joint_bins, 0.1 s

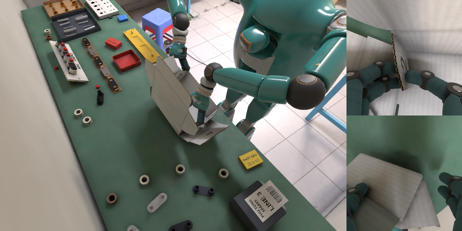R joints 73 76 -74 127 -119 39 71, 459 -135 86, 45 49 -75, -86 0 -51, 113, tips 0 -68 145, 12 62 147, -12 63 147. L joints 94 38 -93 101 -130 78 10, 544 77 39, 57 15 -81, 14 -99 -8, 0, tips 0 9 129, 12 -12 133, -12 -5 131. Torso joints 478. Base. Camera 842 424 751, -32 -48 -82, -83 56 -1

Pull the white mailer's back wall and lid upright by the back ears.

126 128 129 129 123 128 131 178 128 129 128 128 126 128 128 126 128 128 128 128 128 128 128 128 0 128 128 128 128 128 128 128 128 128 128 128 128 128
